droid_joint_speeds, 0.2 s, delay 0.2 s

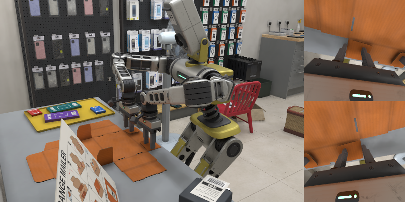R joints 96 24 -102 111 -89 79 -103, 366 -48 24, 0 -1 -100, 17 -99 1, 44. L joints 108 41 -116 126 -88 72 -89, 336 140 24, 0 2 -100, 16 -99 -2, 44. Torso joints 310. Base. Camera 735 1120 602, -36 -87 -34, -92 38 1

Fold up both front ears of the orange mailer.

[0.25, 0.27, 0.23, 0.03, 0.33, 0.29, -0.22, 0.60, 0.33, 0.35, 0.23, 0.05, 0.41, 0.39, -0.29, 0.60, -0.001, 0.000, 0.000, 0.00]
